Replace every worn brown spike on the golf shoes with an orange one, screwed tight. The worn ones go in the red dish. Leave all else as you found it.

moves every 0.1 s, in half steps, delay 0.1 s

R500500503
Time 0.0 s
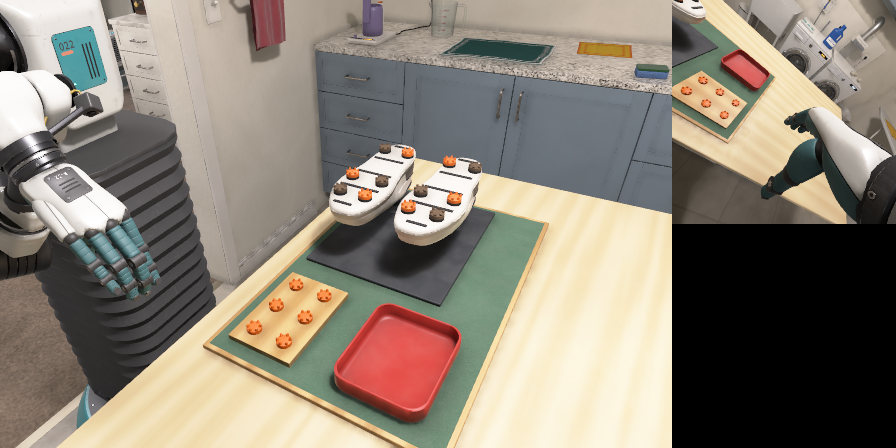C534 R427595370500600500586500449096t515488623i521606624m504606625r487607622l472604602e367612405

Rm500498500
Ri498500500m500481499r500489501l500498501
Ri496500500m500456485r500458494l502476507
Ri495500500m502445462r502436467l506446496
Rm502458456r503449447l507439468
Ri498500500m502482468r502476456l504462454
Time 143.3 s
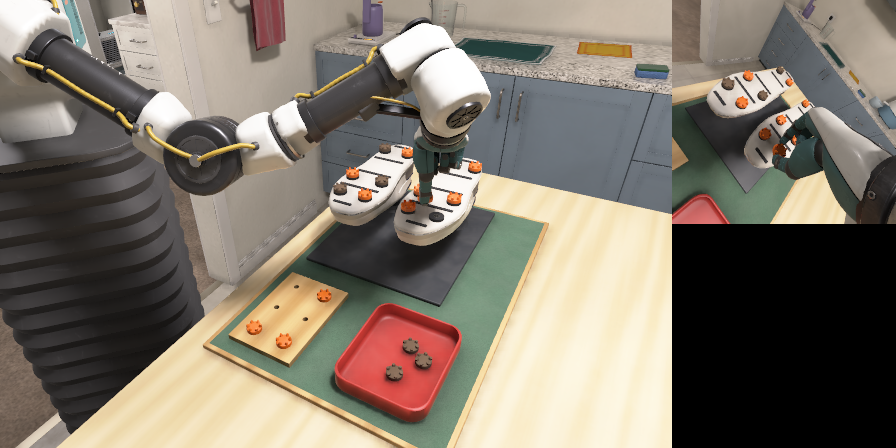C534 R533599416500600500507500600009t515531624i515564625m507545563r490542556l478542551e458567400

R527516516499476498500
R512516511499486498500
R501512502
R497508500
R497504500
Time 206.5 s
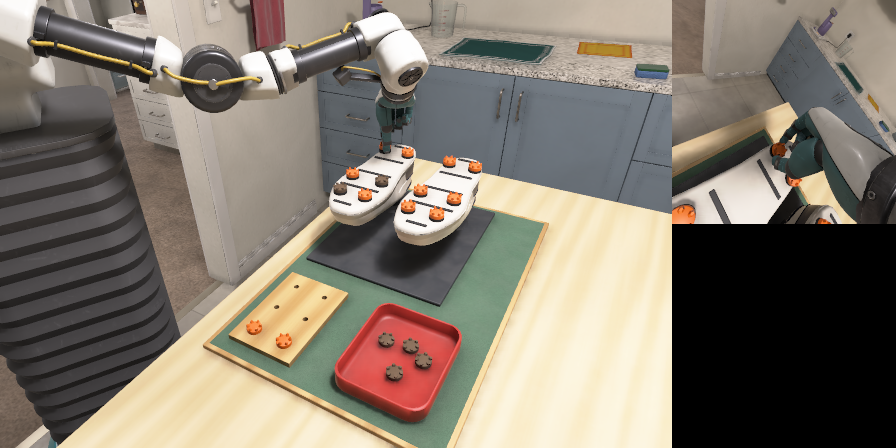C534 R522608482500600500510500599009t515530624i515564625m507543573r490540565l479539559e445565445

R497500500499576498500i502486496m500500497r500500497l501500497
R497502503499596498500t501514496i502486496m500500497r500500497l501501497
R497500503500610500500m500500497r500500497l500500498
R497500503500614500500m500500497r500500497l500500498
R498500501500614500500m500500497r500500497l500500498
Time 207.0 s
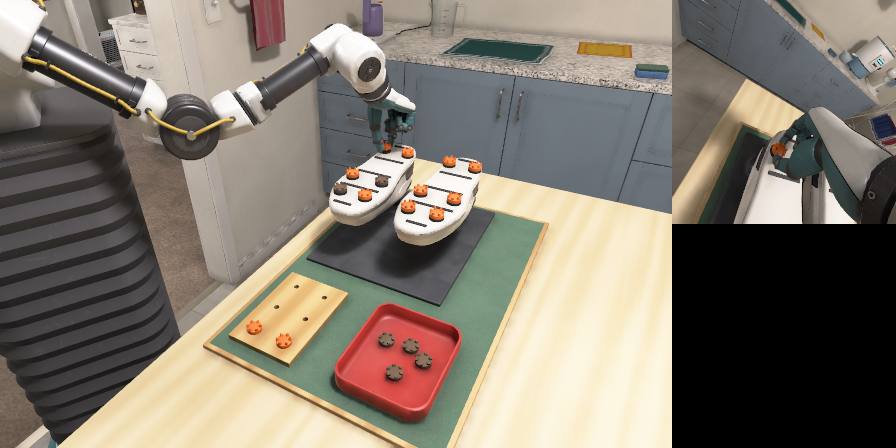C534 R522609482499600500580501561008t515531624i515564625m507543569r490540560l479539554e430583448

R498502501499612498500
R498502501499612498500m500500497r500501498l500501498
R498500501497612500500
R500500503498614501500
R500500503497614500500m500501498r499501499l500501499
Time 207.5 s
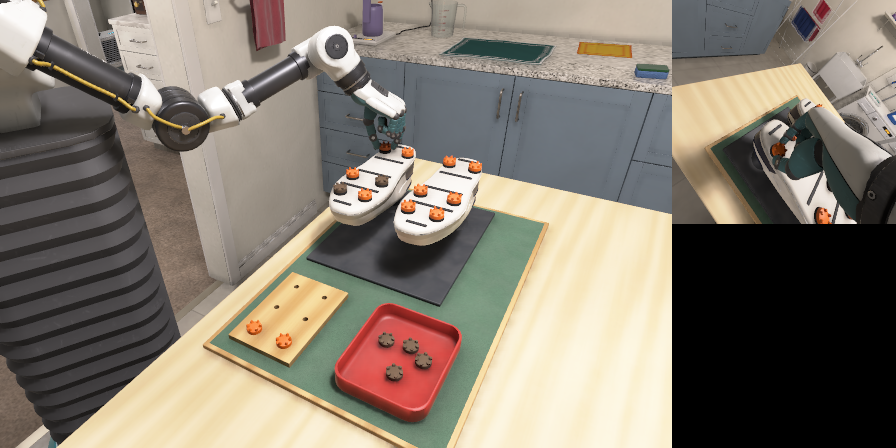C534 R521609482499600501595501468008t515530624i515564625m507543565r490541558l479540552e425581463

R498500501499604498500
R498500501499586498500
R499500498500552500500t503515496m500501499r500501499l500501499
hold
R499500498500504500500
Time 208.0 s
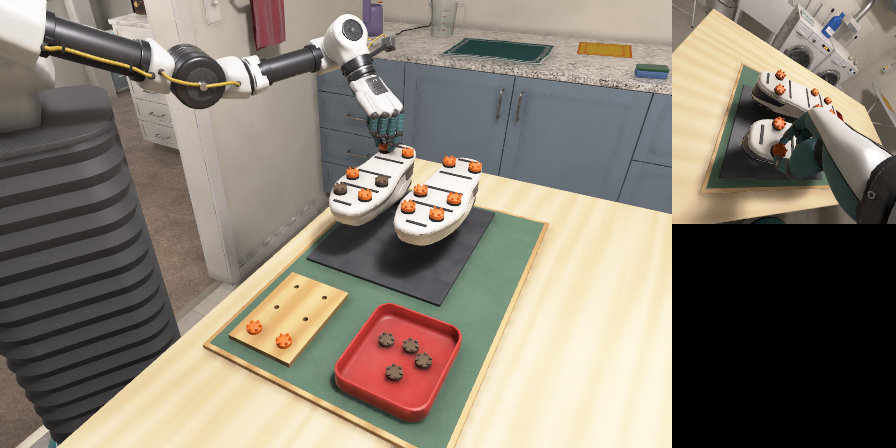C534 R521609482500600500560500420009t514530624i515563625m507545563r490542556l478542551e432567470

hold
hold
R498500501t501508498i501493498
R498500501500494500500t500501500i500500501
R498500501500468500500t500498500i500502500
R498502501500436500500t500496500i500504500
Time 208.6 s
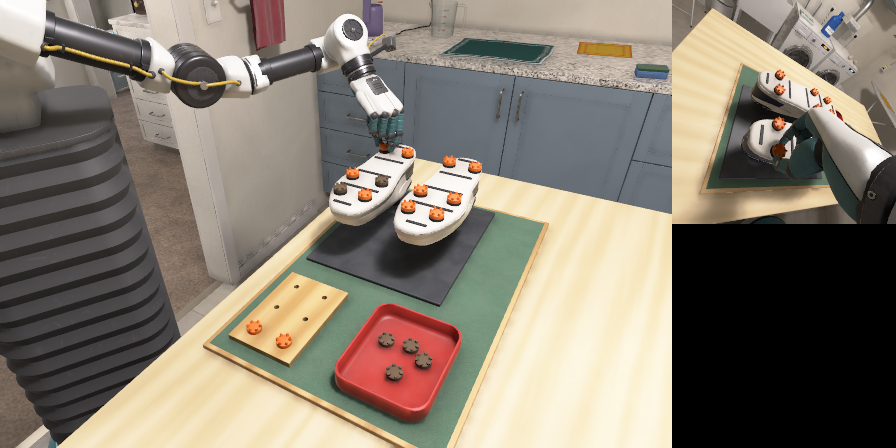C534 R522608483500600500566500425012t514529625i515565626m507545563r490542556l478542551e431569470

R497502500500410500500t500496499i500504499
R497500500500396500500t500497500
R497500500500388500500i500501500m500499504r500499502l500499501
R497502500500388500500t501499500m500498507r500498506l501498505
R497502500502386499500m500498507r500499506l500498504
